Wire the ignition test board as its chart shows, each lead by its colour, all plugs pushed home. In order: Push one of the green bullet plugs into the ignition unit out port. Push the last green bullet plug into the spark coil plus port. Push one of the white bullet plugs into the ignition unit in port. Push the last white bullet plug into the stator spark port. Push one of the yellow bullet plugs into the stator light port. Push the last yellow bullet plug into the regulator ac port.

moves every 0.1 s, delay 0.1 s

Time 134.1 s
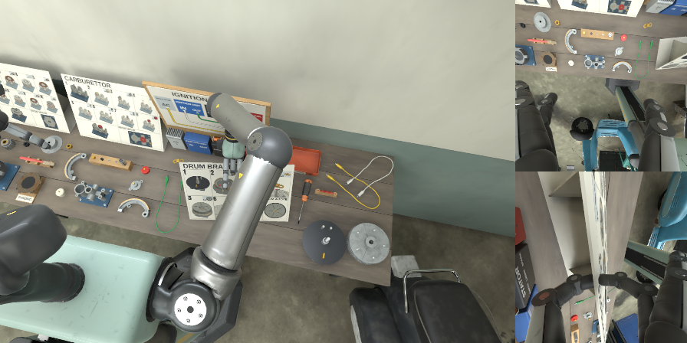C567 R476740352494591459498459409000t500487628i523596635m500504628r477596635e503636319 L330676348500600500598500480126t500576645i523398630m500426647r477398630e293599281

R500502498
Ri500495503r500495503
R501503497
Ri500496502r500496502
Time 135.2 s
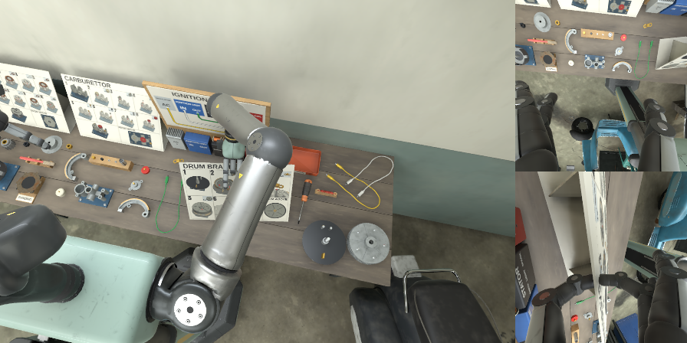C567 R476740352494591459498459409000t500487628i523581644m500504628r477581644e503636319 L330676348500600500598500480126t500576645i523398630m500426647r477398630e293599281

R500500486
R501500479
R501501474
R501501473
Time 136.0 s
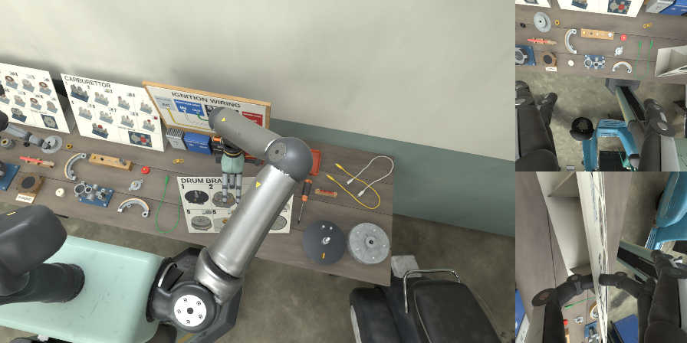C567 R475740338494591459498459409000t500487628i523578645m500504628r477578645e514635311 L330676348500600500598500480126t500576645i523398630m500426647r477398630e293599281

R500501477
R501503483
R501504491
R500504495
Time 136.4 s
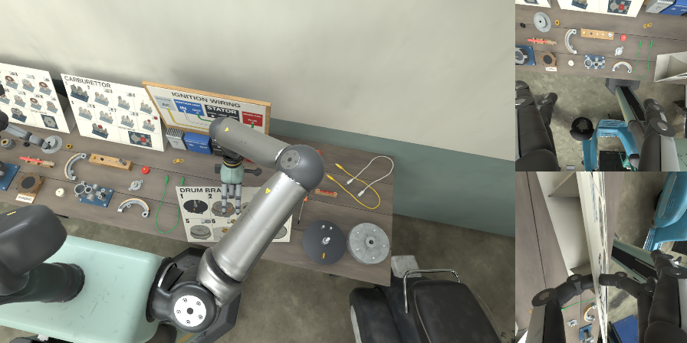C567 R475740330494591460498459409000t500487628i523578645m500504628r477578645e519635307 L330676348500600500598500480126t500576645i523398630m500426647r477398630e293599281

hold
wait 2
Rt500509495i500499500m500488494r500499500
R501505495t500503498i500499500m500495498r500499500
Rt500499500i500501500m500499500r500501500
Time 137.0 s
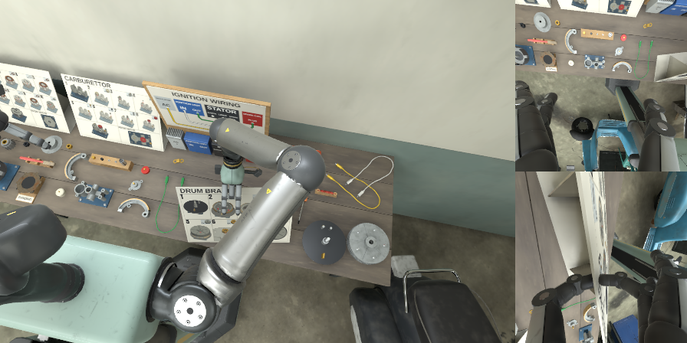C567 R475740329494591460498459409000t500487628i523578645m500504628r477578645e519635307 L330676348500600500598500480126t500576645i523398630m500426647r477398630e293599281

R500505495i500501500m500501500r500501500
Rt500499500
R501500498t500499500
Rt500497500m500503500
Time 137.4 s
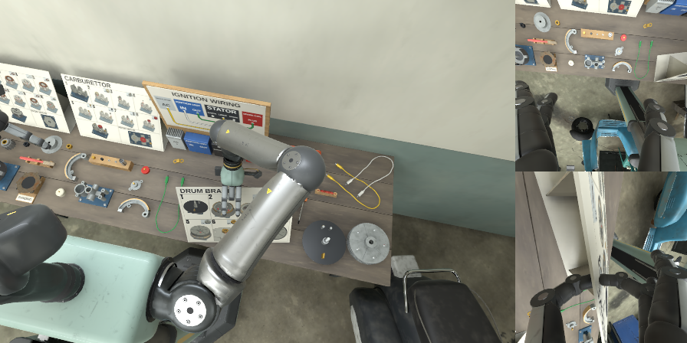C567 R475742328494591459498459409001t500486628i523579645m500505628r477579645e519636308 L330676348500600500598500480126t500576645i523398630m500426647r477398630e293599281

Rt500492502i500508496m500509501r500508496
R500499499t500488502i500514492m500514502r500514492
Rt500491502i500516491m500513502r500516491
Rt500496500i500513491r500513491
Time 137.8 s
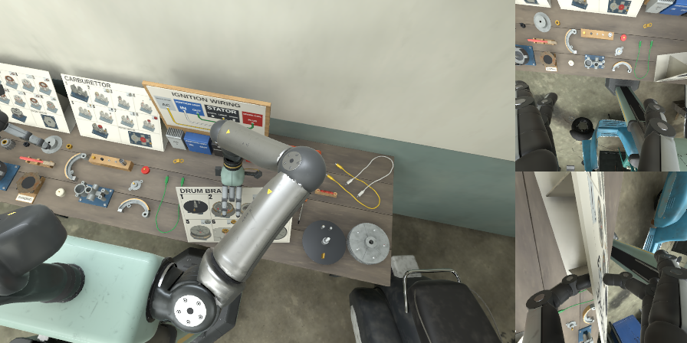C567 R475742328494591459498459409015t500479629i523585641m500512629r477585641e519636307 L330676348500600500598500480126t500576645i523398630m500426647r477398630e293599281

Rt500501499i500510492r500510492
Ri500507494r500507494
R500499500i500505496r500505496
hold
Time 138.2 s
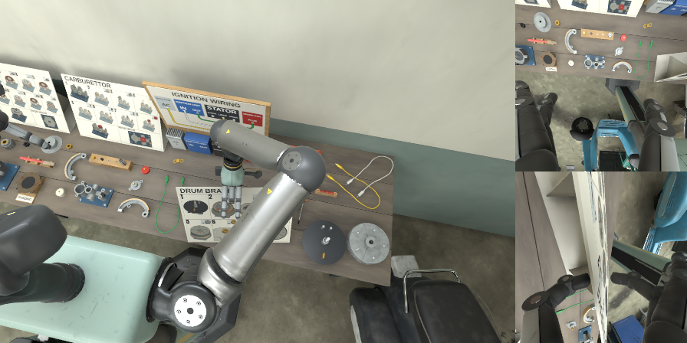C567 R475742328494591459498459409026t500476629i523600631m500521630r477600631e519636307 L330676348500600500598500480126t500576645i523398630m500426647r477398630e293599281

R500500499i500501499r500501499
hold
hold
hold
L499500498500498500500
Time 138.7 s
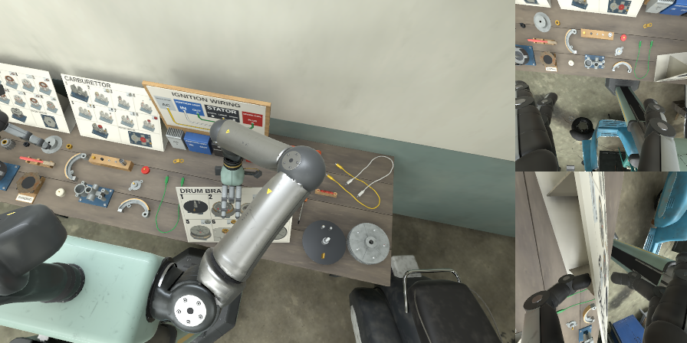C567 R475742329494591459498459409026t500477629i523602629m500521630r477602629e519636308 L330676348500600500598500480126t500576645i523398630m500426647r477398630e293599281

L496501498501496499500
L493502499501493498500
L491503499501489497500e493506496
L489504498501486497500e491508494
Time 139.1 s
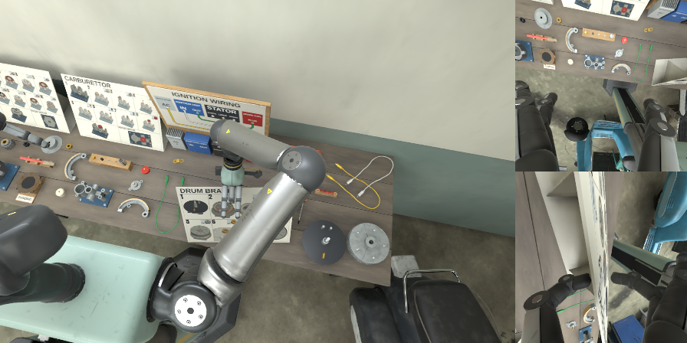C567 R475742329494591459498459409026t500477629i523602629m500521630r477602629e519636308 L328677348502600501599498488126t500576645i523398630m500426647r477398630e291601280

L488506498502484496500e487511493
L487509498501481495500e485514492
L486511498501478494500e483517492
L486513498500477493500e481521492
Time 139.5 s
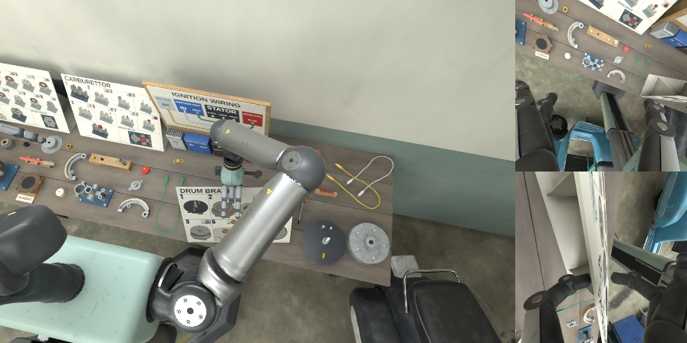C567 R475742329494591459498459409026t500477629i523602629m500521630r477602629e519636308 L323680348509600504598491515126t500576645i523398630m500426647r477398630e286606276

L487516498499475492500e481524493
Re497497501 L489520498498473492500e481527494
L492523499497472491500e479530495
L496524499496472490500e481531498
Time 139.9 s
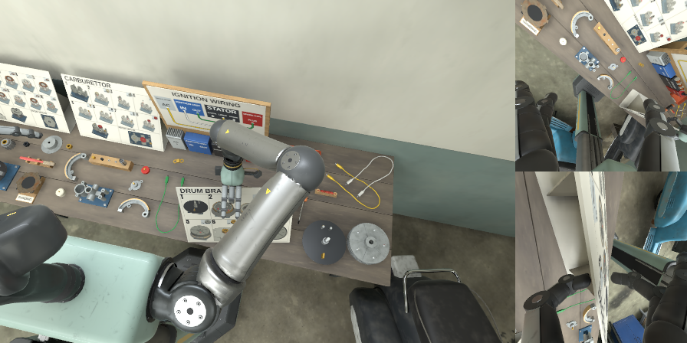C567 R475742329494591460498459409026t500477629i523602629m500521630r477602629e519635307 L318688348519598507583480552126t500576645i523398630m500426647r477398630e277617272

L500527500495472490500e482534501
L506529501493471489500e483537504
L512530502491471489500e484539508
L517531502490472489500e487540512
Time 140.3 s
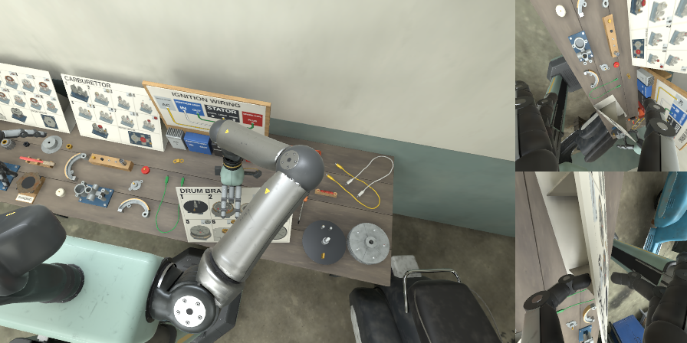C567 R475742329494591459498459409026t500477629i523602629m500521630r477602629e519635308 L319701349532594509550475583126t500576645i523398630m500426647r477398630e269632272

L523531503489473490500e489540516
L529529504487474490500e492539522
L533527504486476491500e496538527
L537525504486477493500e499533529
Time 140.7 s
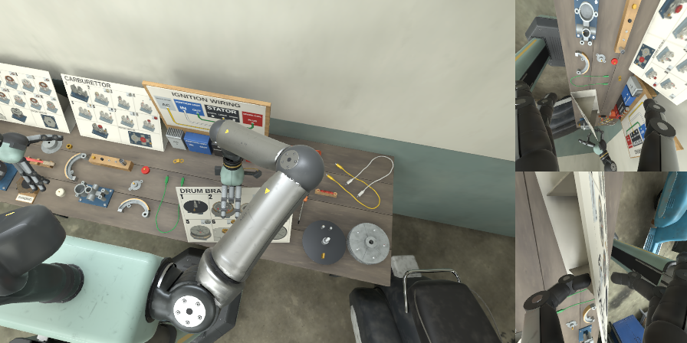C567 R475742329494591459498459409026t500477629i523602629m500521630r477602629e519635308 L331714351543590507509488599126t500576645i523398630m500426647r477398630e264649278

L541523503485478495500e502531534
L543521501485479496500
L543519500485480498500e509524536
Re498499502 L542516499486481499500e512516539
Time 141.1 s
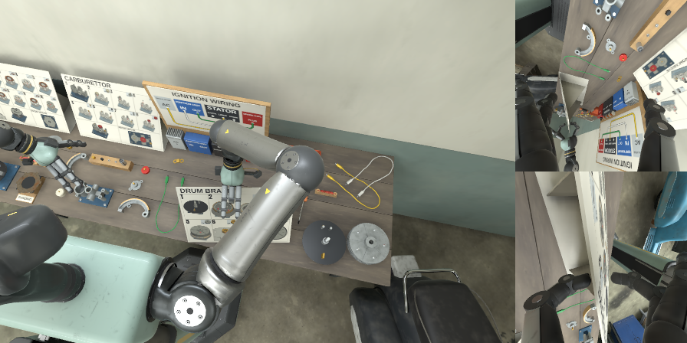C567 R475742329494591459498459409026t500477629i523602629m500521630r477602629e519635307 L348724352548588502477510597126t500576645i523398630m500426647r477399630e265662292

L541513498487482501500e514510539
L540512496487481504500e517505542
L536511495488482505500e518499540
L529510496491483506500e518496535
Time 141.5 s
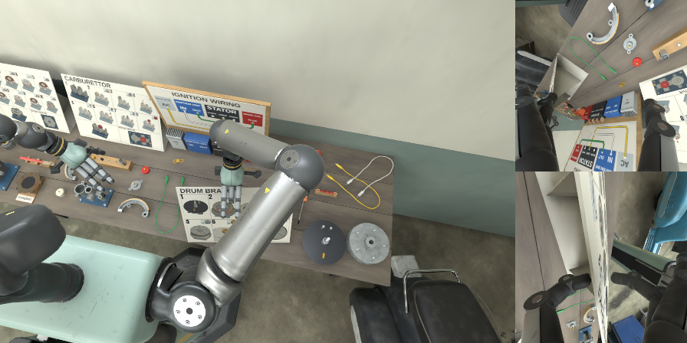C567 R475742329494591459498459409026t500477629i523602629m500521630r477602629e519634308 L365730352545589498452527583126t500576645i523398630m500426647r477399630e271667308

L525509495493484507500e520490532
L520508495494484508500e520487531
L515507497495484508500e521485527
L510506498497485508500e521483523
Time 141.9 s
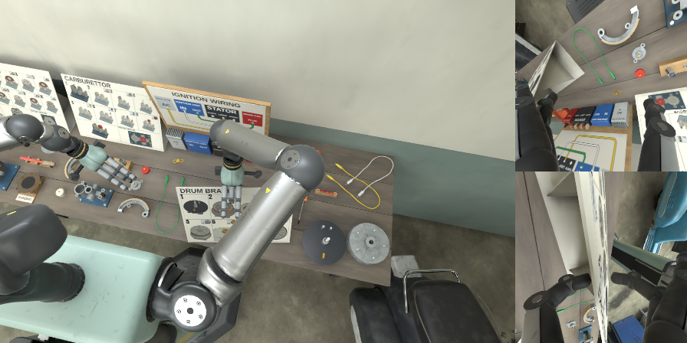C567 R475742329494591459498459409026t500477629i523602629m500521630r477602629e519635307 L375734350535594498430528566126t500576645i523398630m500426647r477399630e279663322

L507505499499485509500e521481522
L504505500500485508500e519480518
L500504500500486508500e518482515
L498502502501487507500e516481512
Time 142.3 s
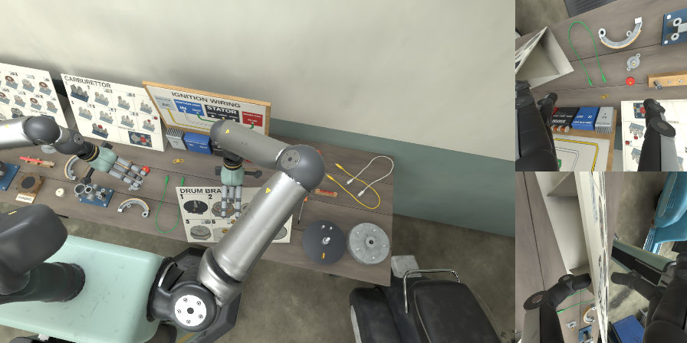C567 R475742329494591459498459409026t500477629i523602629m500521630r477602629e519635308 L377737351523597503414519547126t500576645i523398630m500426647r477399630e288655331

L497502503502488506500e516482510
L496501503503490506500e515484509
L496500502503491505500e512488507
L496499502502492504500e510488505
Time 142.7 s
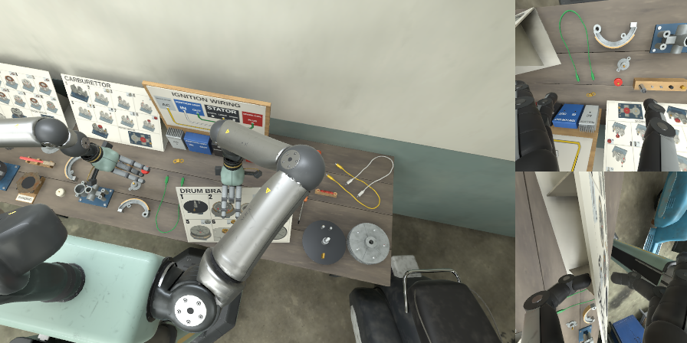C567 R475742329494591459498459409026t500477629i523602629m500521630r477602629e519635307 L375738353513599510406509532126t500576645i523398630m500426647r477399630e294648335

L496500502502494503500e507489503
L497500501501496502500e505493502
L498499499501498501500
hold
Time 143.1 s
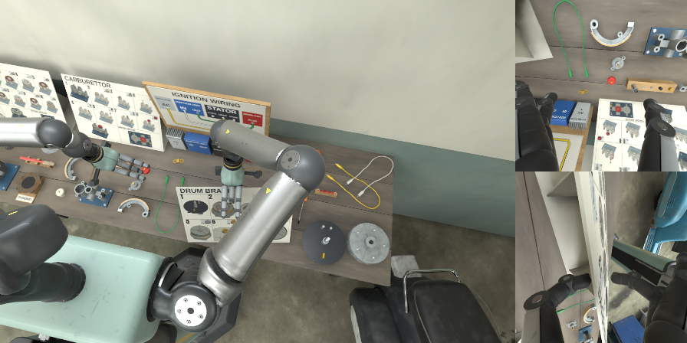C567 R475742329494591459498459409026t500477629i523602629m500521630r477602629e519635307 L373738354509599513403505524126t500576645i523398630m500426647r477399630e297643336

L500499499
hold
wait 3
L500499498
hold
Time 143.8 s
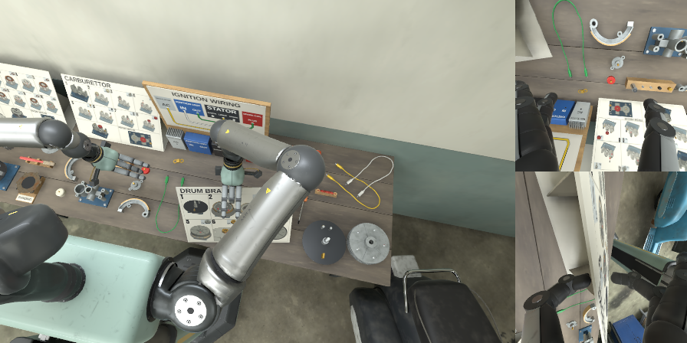C567 R475742329494591459498459409026t500477629i523602629m500521630r477602629e519635307 L373738354508599513403505524126t500576645i523398630m500426647r477399630e297643336

L500499498
hold
hold
R500488505500501500500t500501500m500499500 L505508501t500499500m500501500
R498478512501504500500m500498500 L511520503t500496500m500505500
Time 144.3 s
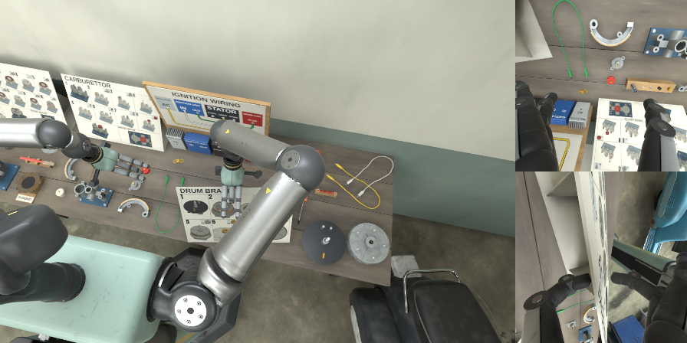C567 R475741329494591459498459409026t500477629i523602629m500521630r477602629e519635307 L373738354509599514403505524126t500576645i523398630m500426647r477399630e297643336

R493479522504515500500t500503499i500497503m500495498r500497503 L517532506t500492500m500508500
R488486529506526500500t500501500i500501500m500499500r500501500 L522542508t500490500m500510500e531519524
R486497529508532500500 L525547508t500489500m500510500
R485507525508533499500m500502501 L525548508t500491500m500510500
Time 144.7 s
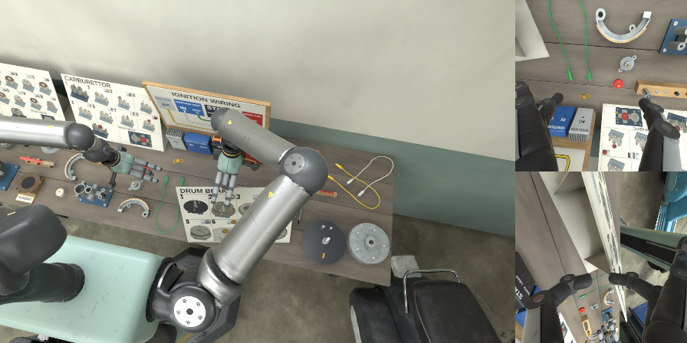C567 R471734340484594469472466410022t500479628i523602629m500518630r477602629e520633305 L381754357508599513403505524112t500566645i523398630m500436647r477399630e307649344

R484512521508533499500 L522549507501499500500t500493500m500510500
R483514521508534498500 L517550505t500494500m500511500e530532515
R483514521508534496500 L511548503501500500500t500494499m500511500
R483514521508533495500e496512509 L506541503t500493499m500511496
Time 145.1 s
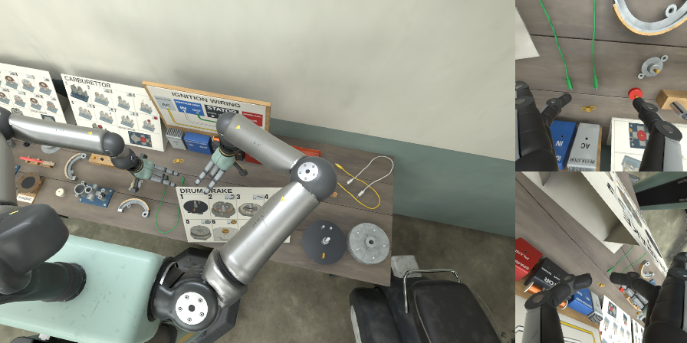C567 R465739350477596488435475428023t500478629i523602630m500519630r477602630e526641304 L390773359508599513403505523094t500559646i523398630m500447647r477399630e321662352

R482515522507534495500e488510515 L502533501t500493499m500511492
R482515522506533494500i500501499 L500520500t500492500m500511488
R484515521505531494500 L499510499t500491498m500510488
R487514518504528494500i500500499 Lt500491495m500510492
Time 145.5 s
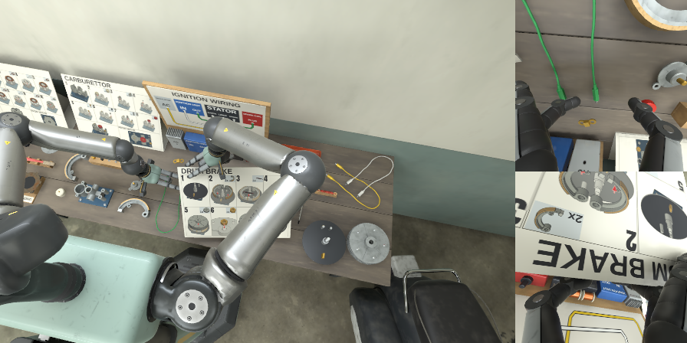C567 R457745361485598509405488472023t500479629i523607624m500519630r477601630e521645310 L392788360508599513403505523068t500550645i523398630m500464637r477399630e325672354

R490514512503522494500i500496504 Lt500491492m500510496
R493511507502515494500i500493507 L499499500t500491489m500510499
R496508502502508494500i500492508 Lt500490488m500506499
Ri500491509r500502499 Lt500490491m500506499
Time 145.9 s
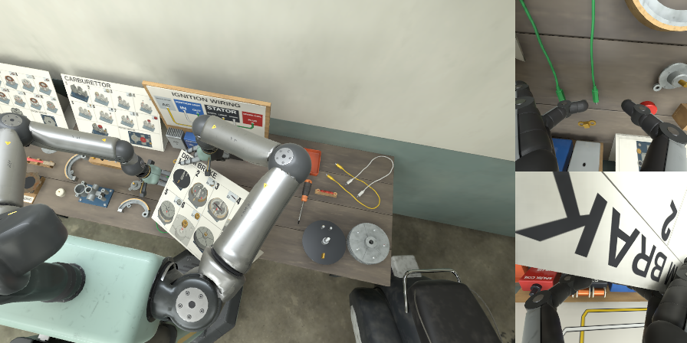C567 R453749367491599514400491500023t500479629i523610621m500519630r477600632e515648316 L392789360508599514403505523043t500537636i523398630m500476631r477399630e325672354

Ri500490510r500502498 Lt500492495
Ri500488511m500501501 Lt500493499
Ri500487512r500505496 Lt500494500m500501500
Ri500486513r500506495 Lt500493501
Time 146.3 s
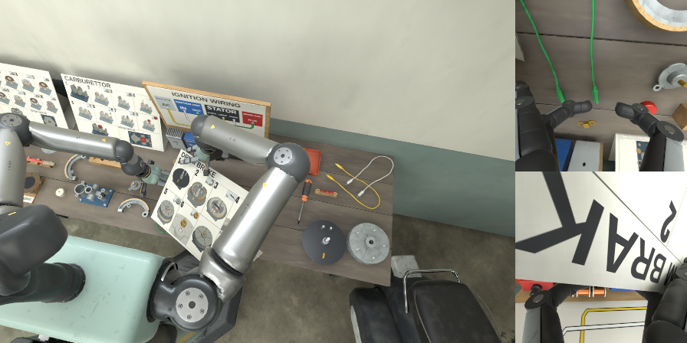C567 R453749367491599514400491501022t500479629i523610621m500519631r477599632e514649316 L392789360508599514403505523029t500527628i523398630m500480630r477399630e325672354

Ri500485513m500502500 Lt500498500i500499499m500503499r500499499
Ri500484514r500507493 Lt500495498i500502501m500509496r500501501
Ri500483514r500505495 Lt500499500i500499499m500499500r500499499
Ri500482515m500503500r500506494 Lt500498500m500501500
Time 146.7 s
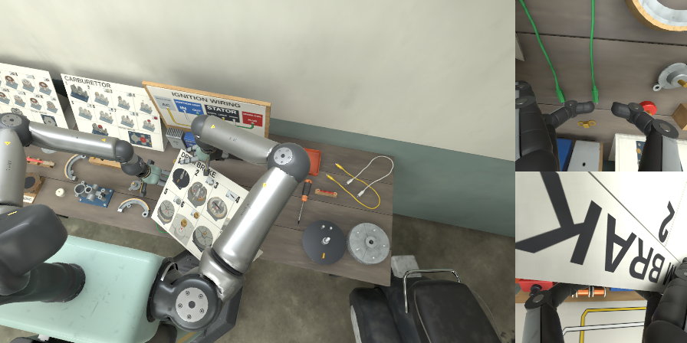C567 R453748367491599514400490501022t500479629i523609622m500518631r477599632e514649316 L392789360508599514403505523020t500522628i523401632m500485628r477399631e325672354

Ri500482515r500508493 Lt500499501i500497498m500495502r500498498
Ri500482515r500508493 Li500496496
Ri500482515m500504501r500509492 L502504501i500498498
Ri500482515r500510490 L504509502i500498498r500497497
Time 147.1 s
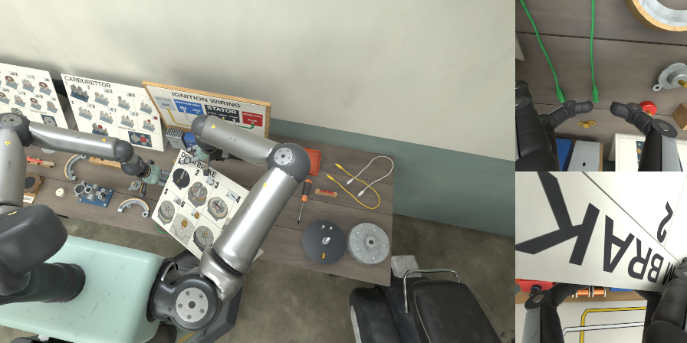C567 R453748367490599514400490501022t500478629i523609622m500518630r477599632e514649316 L392789360508599514403505523023t500521629i523399630m500481630r477399631e325672354

Ri500482515m500505501r500511490 L506515503
Ri500482515r500511489 L507520504500499500500
Ri500481515r500511490 L507521503
L505518502
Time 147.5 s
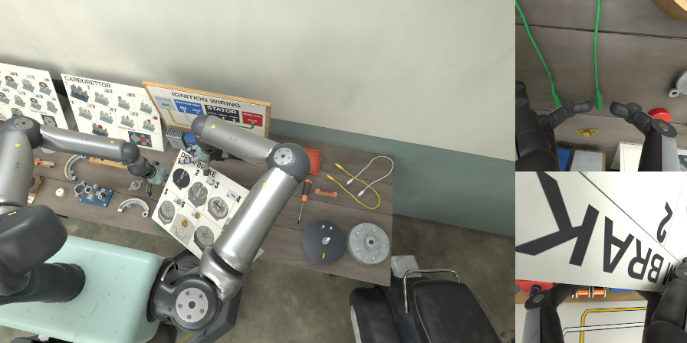C567 R453749367490599514400490501023t500478629i523609622m500519631r477599632e514649316 L395796362508599513403505522023t500521629i523397629m500481630r477399631e329677354

Ri500481516m500504500r500511489 L502515501e510507501
Ri500476518r500511489 L500511500e508504501
Ri500475519 L500506500e504504500
Rm500502500r500511488 Le501506499
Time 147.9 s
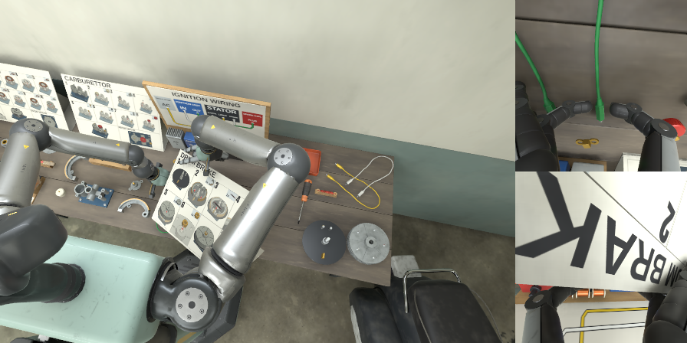C567 R453749367490599514400490501024t500478629i523610622m500521631r477601630e514649316 L396801362508599514403504522022t500521627i523397629m500481630r477399631e333680354

Ri500473520r500512488 Lm500500501
Lt500501503
Ri500471521r500512487
Rr500512487 Lt500501504
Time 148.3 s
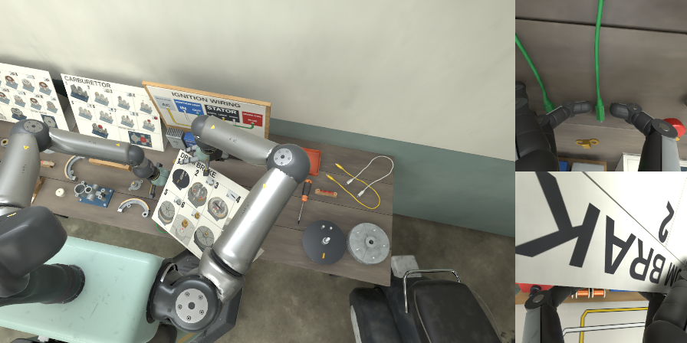C567 R453749367490599514401490501024t500478629i523609622m500520630r477601631e514649316 L396801362507599514403504522022t500521627i523397629m500481630r477399631e333681354

Ri500470522m500501501
Ri500469522r500512487 Lt500502504m500500502
Ri500468523r500510489 Lt500502504
Ri500467523
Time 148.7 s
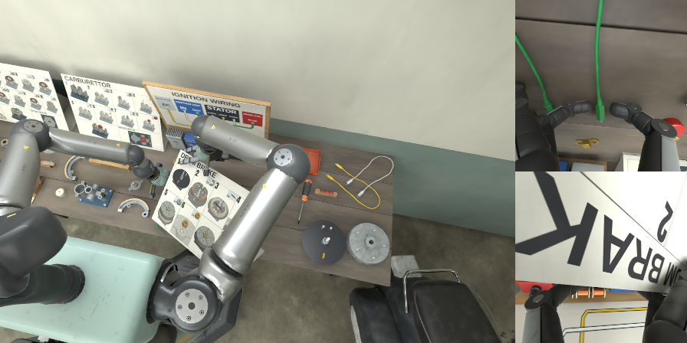C567 R453749367490599514401490501024t500478629i523609622m500520631r477602630e514649316 L396801362507599514403504522022t500521628i523397629m500481630r477399631e333681354

Ri500466524 Lt500502504
Ri500465524
Ri500464524m500502500 L501505499t500500503m500502501r500498498
Ri500463525 L502504498t500497501m500505500
Ri500462525 L503503496t500496501m500505500
Ri500461525r500511488 Lm500505500
Ri500460526 Lt500497501m500505500
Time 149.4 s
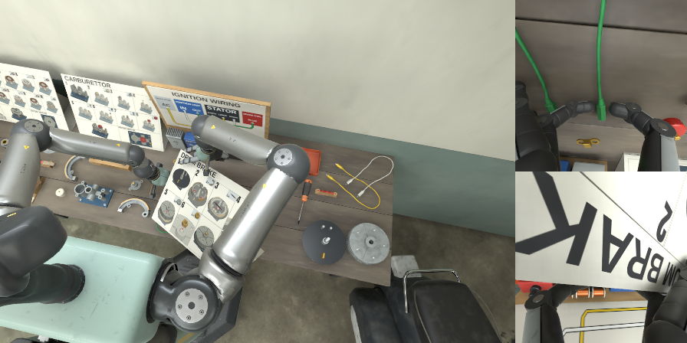C567 R453749367490599514401490501023t500478629i523609623m500519631r477601631e514649316 L397801362508599514403504522017t500519628i523397629m500485630r477400631e333681354

Ri500459526r500511487 Lm500505500
Ri500458526m500503499 Lt500497501m500505500
Ri500457527r500512487 Lt500501501m500501500
Ri500456527m500503500r500512486 Lt500498499i500503503m500506497r500499499
